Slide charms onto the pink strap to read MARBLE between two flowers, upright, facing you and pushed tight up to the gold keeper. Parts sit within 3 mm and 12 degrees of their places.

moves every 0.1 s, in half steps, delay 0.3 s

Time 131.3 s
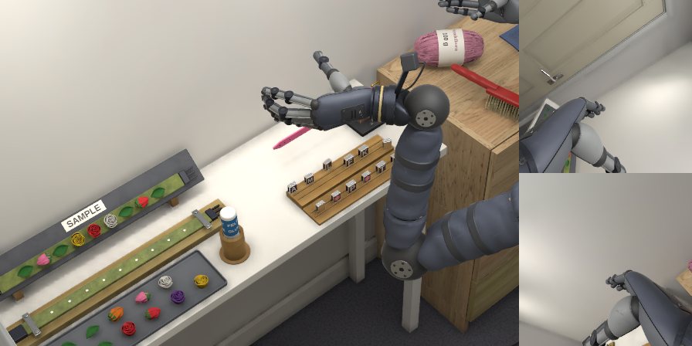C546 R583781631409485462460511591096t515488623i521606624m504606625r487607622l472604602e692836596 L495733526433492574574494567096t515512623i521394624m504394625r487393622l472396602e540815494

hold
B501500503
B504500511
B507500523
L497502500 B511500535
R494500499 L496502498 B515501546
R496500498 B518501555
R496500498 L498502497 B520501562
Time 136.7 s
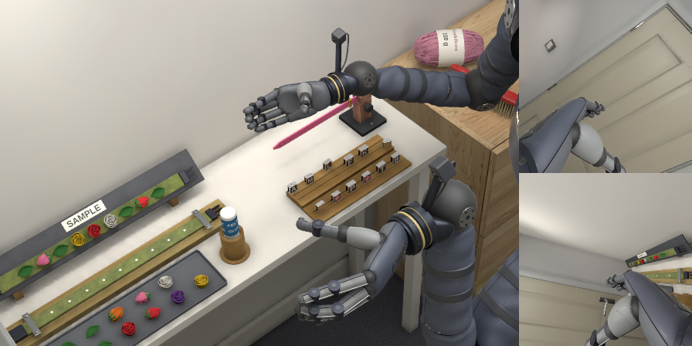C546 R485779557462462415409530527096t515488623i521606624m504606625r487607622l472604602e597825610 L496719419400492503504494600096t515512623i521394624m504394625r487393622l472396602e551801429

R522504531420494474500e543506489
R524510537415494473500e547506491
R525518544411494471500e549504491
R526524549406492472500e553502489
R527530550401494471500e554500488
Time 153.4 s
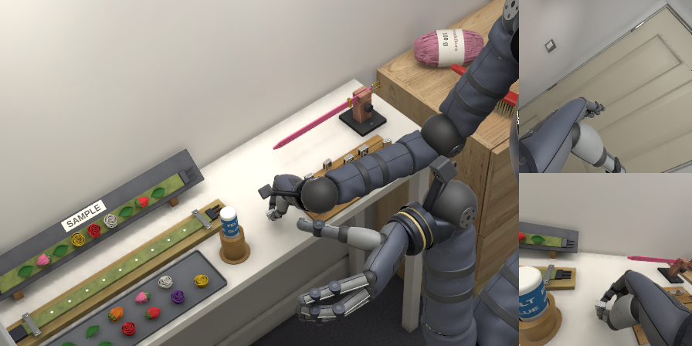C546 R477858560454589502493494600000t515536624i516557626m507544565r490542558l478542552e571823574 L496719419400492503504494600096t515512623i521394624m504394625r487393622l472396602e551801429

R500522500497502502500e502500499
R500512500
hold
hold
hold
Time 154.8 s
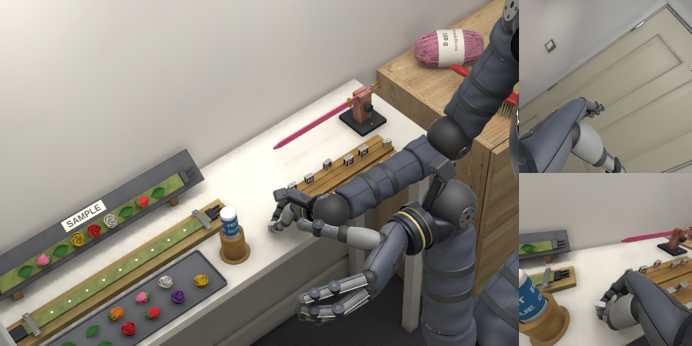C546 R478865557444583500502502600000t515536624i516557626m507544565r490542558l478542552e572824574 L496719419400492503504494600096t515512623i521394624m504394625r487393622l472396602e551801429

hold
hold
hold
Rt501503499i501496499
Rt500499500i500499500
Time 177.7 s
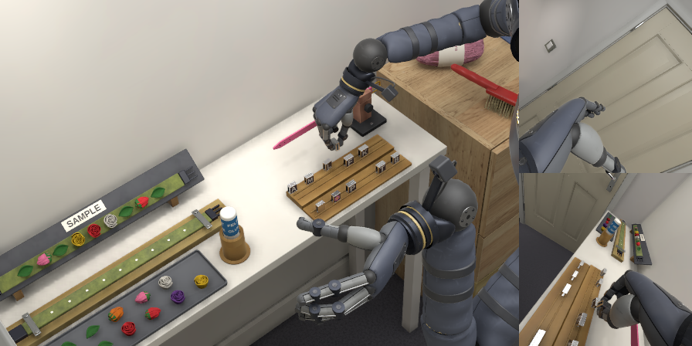C546 R510849600501600500406501465000t515537625i516557625m507545563r490542556l478541551e606805639 L496719419400492503504494600096t515512623i521394624m504394625r487393622l472396602e551801429

R427500482503586500500
R427498482503586500500
R427498482503584500500
R428498483502580499500
R435500498502564499500
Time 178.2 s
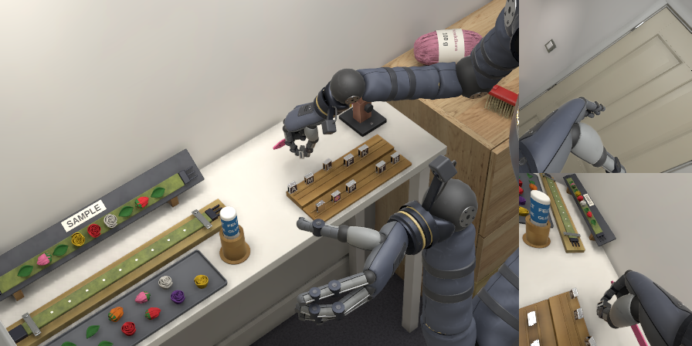C546 R491848595500600499409500542000t515537625i516557625m507545563r490543555l478542550e587822611 L496719419400492503503494600096t515512623i521394624m504394625r487393622l472396602e551801429

R446502512503542500500e431474468
R466504527503522500500e460478504
R484502531
R495500519
R499498506
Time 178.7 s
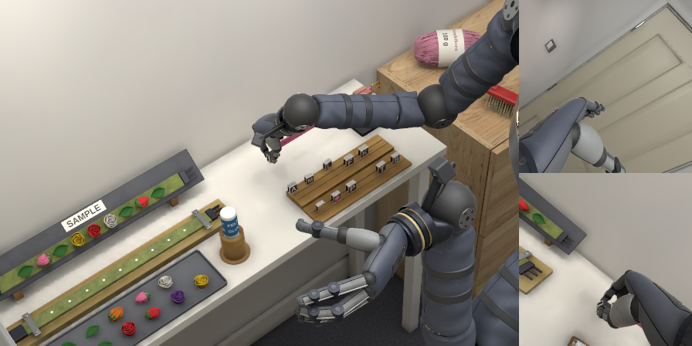C546 R475848596500600500440500580000t515537625i516557625m507545563r490543555l478542550e567819596 L496719419400492503504494600096t515512623i521394624m504394625r487393622l472396602e551801429

hold
hold
hold
R501500502
hold
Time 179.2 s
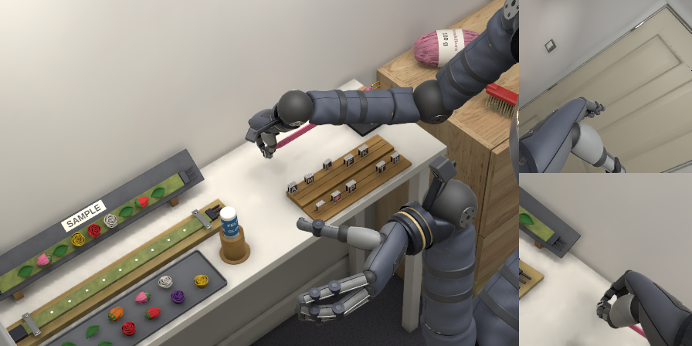C546 R474848598500600500440500580000t515537625i516557625m507545563r490543555l478542550e566819597 L496719419400492503504494600096t515512623i521394624m504394625r487393622l472396602e551801429

hold
hold
R502500499503504500500
R504502499507508502500
R507502502
R509502505
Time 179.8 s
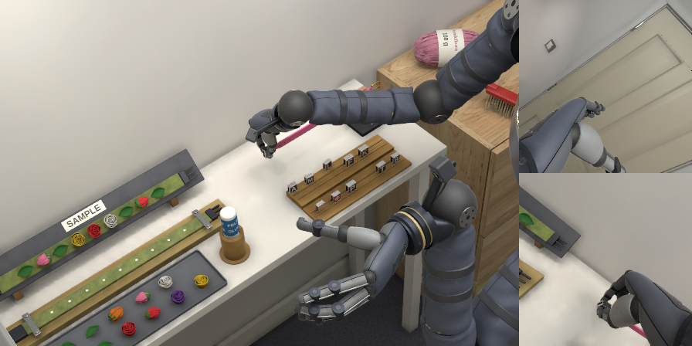C546 R475848598500600501441499580000t515537625i516557625m507545563r490543555l478542550e566819597 L496719419400492503504494600096t515512623i521394624m504394625r487393622l472396602e551801429

R511500507
R511500507
R509500508
R509500508t500510497
R509500505502500499500
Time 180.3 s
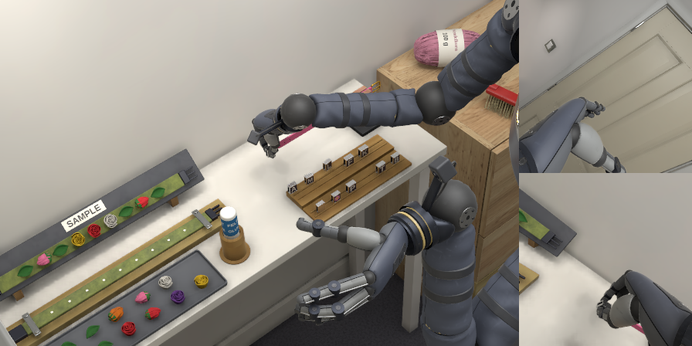C546 R477849599499600503443497582000t516537625i516557625m507545563r490543555l478542550e568820597 L496719419400492503504494600096t515512623i521394624m504394625r487393622l472396602e551801429

hold
R505502503
hold
hold
R507502505t499514495i503486495m500500501r500500501l500499501
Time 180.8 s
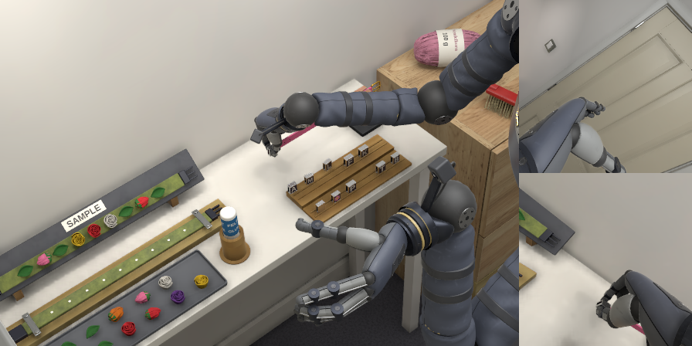C546 R477849600499600504443496582000t516537625i516557625m507545563r490543555l478542550e569820598 L495719419400492503504494600096t515512623i521394624m504394625r487393622l472396602e551801429

R512502508t500523491i505477490
R520500515t501532485i506469484
R530500522
R543500532
R559502542m500500499
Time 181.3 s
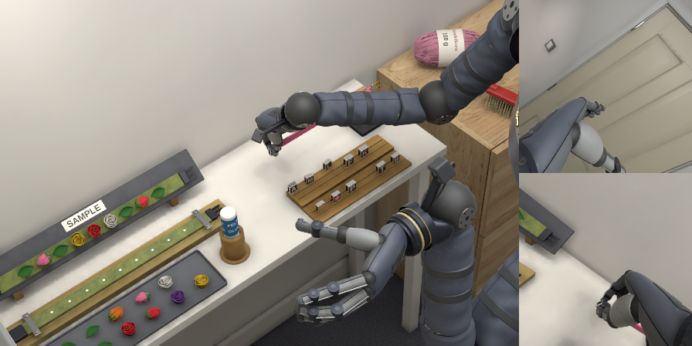C546 R479849601499600504443496582000t516538625i516557625m507545563r490543556l478541551e571820599 L495719419400492503504494600096t515512623i521394624m504394625r487393622l472396602e551801429

R572502553i506469483l501501500
R582502562
R589502567e585502553
R591502566e588496553
R589502564e587492549
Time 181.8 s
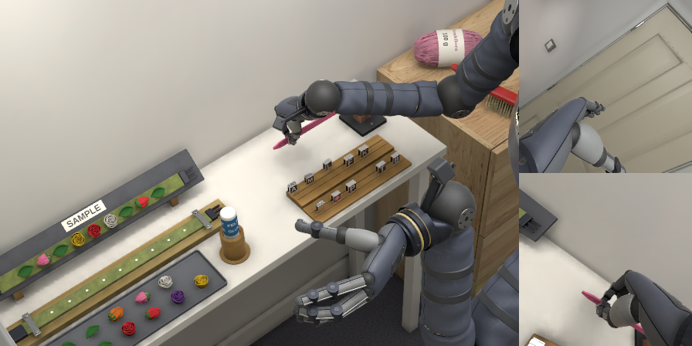C546 R493849611498600504443496582000t517538625i516556625m507545563r490543556l478542551e585823607 L495719419400492503504494600096t515512623i521394624m504394625r487393622l472396602e551801429

R585502563
R573500554
R559500542
R542502531
R530502522
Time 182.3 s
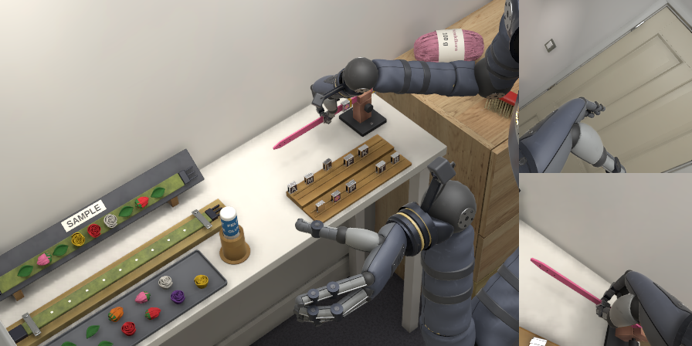C546 R513849626498600504443496582000t517538625i517556625m507545563r490543556l478542551e606821618 L495719419400492503504494600096t515512623i521394624m504394625r487393622l472396602e551801429

hold
hold
R512500508
hold
hold
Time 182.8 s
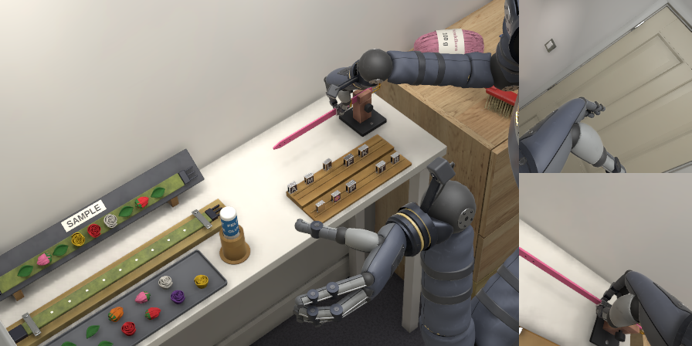C546 R518849630498600504443496582000t517538625i517556625m507545563r490543556l478542551e612820620 L495719419400492503503494600096t515512623i521394624m504394625r487393622l472396602e551801429

hold
R508502507t499524490i504476489r500500499
R505502503t499508497i501491497r500500499
R504502502t500499500i500501500r500500501
R502498503t500498500i500502500r500500501
R500480500t500497500i500503500
R495460491500498500500t500496500i500503500
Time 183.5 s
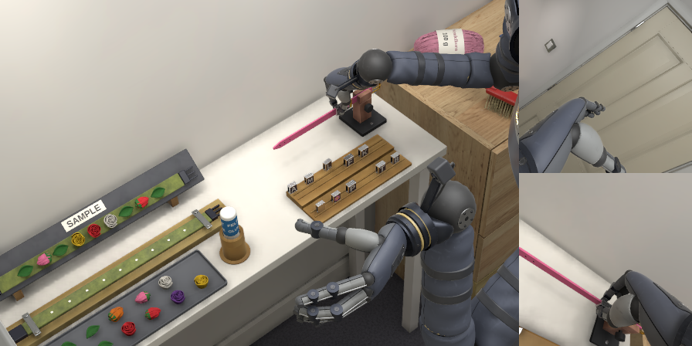C546 R518849630499600504443496582000t517537625i516557625m507545563r490543556l478542551e611820620 L495719419400492503504494600096t515512623i521394624m504394625r487393622l472396602e551801429

R487466462497492500500t499494500i499505500m500499505r500499502l500498503 L500500497
R478488433494486499500t499496500i499503500m500499504r500498506l500499503e470506488
R473512414496484498500t498498500m500499508r500499504l500499504e470512478
R473530411496484498500m499500505r499500504
R477546419497486500500r500500502l501498504
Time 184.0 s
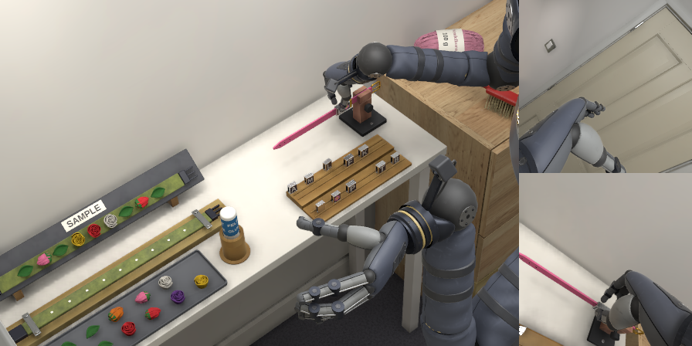C546 R516843625499600503440497580007t517531625i516563626m507544565r490543558l478541553e606821619 L496719419400492503504494600096t515512623i521394624m504394625r487393622l472396602e551801429

R481554431497490500500m500500502r500500502 L500500503
R485546448498492501500m500500502r500500502l501499503
R489532463500494500500m500500502r500500502l500500502
R495516481m500500502r500499501
R498506494m500500502r500499501
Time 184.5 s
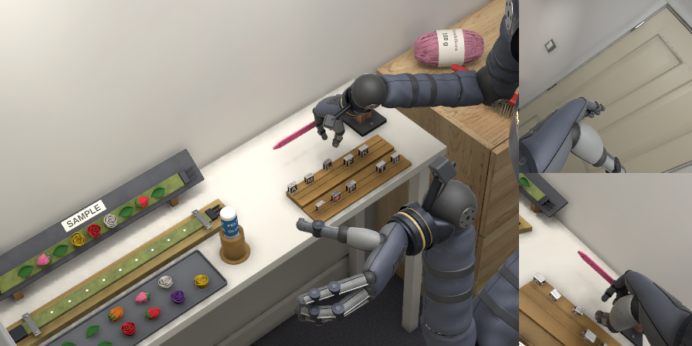C546 R510853604500600500431500572009t515530625i516563626m506543571r490542564l479539558e602825610 L496719419400492503504494600096t515512623i521394624m504394625r487393622l472396602e551801429

hold
hold
hold
hold
hold
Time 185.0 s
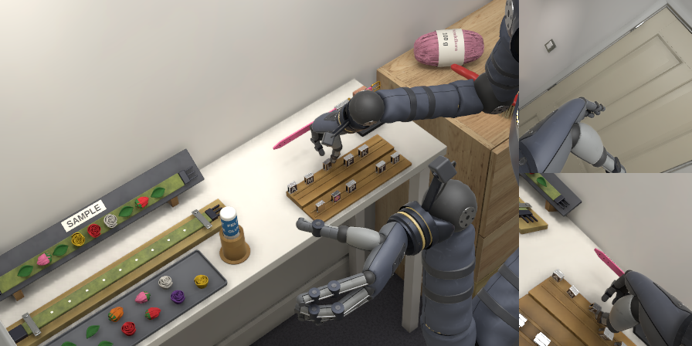C546 R509856600500600500429500571009t515530625i516563626m506543574r490541566l479539560e601826609 L496719419400492503504494600096t515512623i521394624m504394625r487393622l472396602e551801429

R496512495
R493524491500502500500
R494530489
R498528494
R500518500
hold
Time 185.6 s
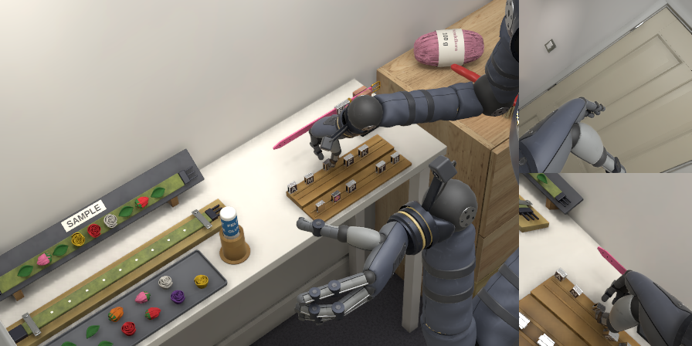C546 R508860599500600500430500571009t515530625i516563626m506543574r490541566l479539560e601826607 L496719419400492503504494600096t515512623i521394624m504394625r487393622l472396602e551801429

hold
hold
Rt500506500i500496500
Rt500507500i500495500
Rt500507499i500494500
Rt500507499i501494500
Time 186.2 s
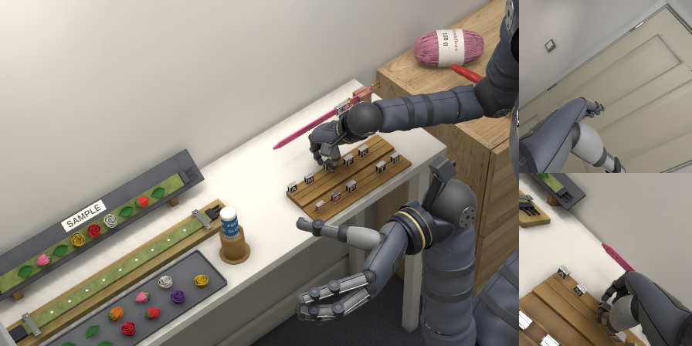C546 R508863599500600500430500571007t515531625i516563626m506543574r490541566l479539560e601827606 L496719419400492503504494600096t515512623i521394624m504394625r487393622l472396602e551801429

Rt500503500i500497500
Rt500505498i501495498m500500499l500500499
Rt501509496i502491496m500500497r500500497l500500497
Rt501511496i502490496l501500497
R502496499m500500497r500500497
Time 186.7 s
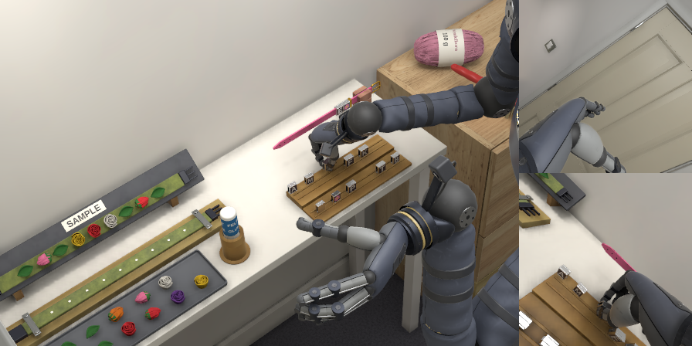C546 R508862599500600500430500571000t515536625i516558626m506543574r490541566l479539560e601827606 L496719419400492503504494600096t515512623i521394624m504394625r487393622l472396602e551801429

R502476499i501490497m500500497r500500497l501501497e493496508
R497452500m500500497e485494510
R481442495500504500500m500500497r500500497e463496496
R462444487500510500500m500500497r500500497l500500498e439498482
R433460477500514500500
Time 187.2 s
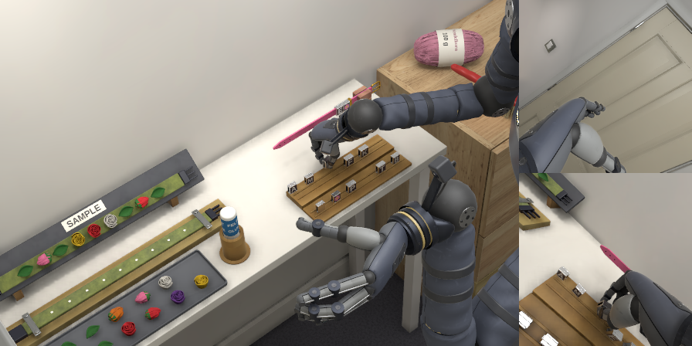C546 R508857598500600500430500571000t515537624i516558626m506544569r490541561l479540555e600826608 L496719419400492503504494600096t515512623i521394624m504394625r487393622l472396602e551801429

R411476471500518500500t502510497m500500497r500501497l500500498 L499500498
R399486473500514500500
R401492484500508500500m500500497l500501499
R417498505500504500500
R439502523m500501498r499501499l500501499
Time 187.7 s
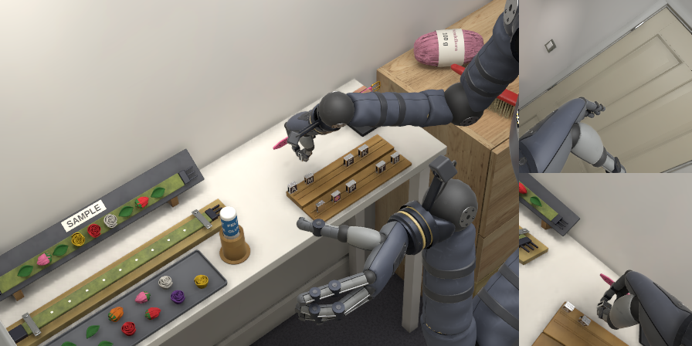C546 R489848593500600500439500579000t515537624i516557626m507544565r490541557l479540552e578824597 L496719419400492503504494600096t515512623i521394624m504394625r487393622l472396602e551801429

R465502533
R486502531
R498502520
hold
hold
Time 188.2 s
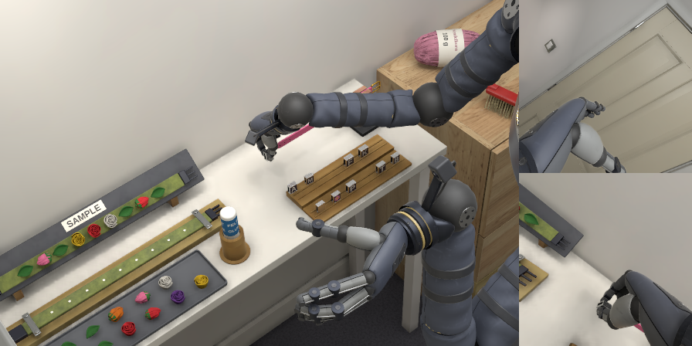C546 R475848598501600500441500580000t515537624i516557626m507545563r490542556l478541551e566818596 L496719419400492503504494600096t515512623i521394624m504394625r487393622l472396602e551801429

hold
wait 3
R502500499507502502500
R503502498512506506500
R507502499508504504500
R510500503
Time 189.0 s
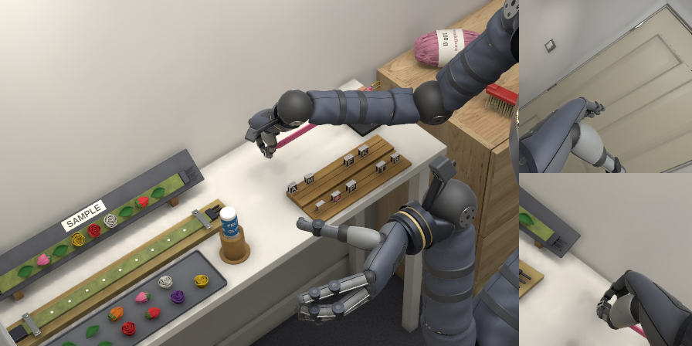C546 R475848598500600501441500581000t515537624i516557626m507545563r490542556l478541551e567819596 L496719419400492503504494600096t515512623i521394624m504394625r487393622l472396602e551801429

R509500505
R509502508
R509502508
R509500508e507500512
R507500505e503500510
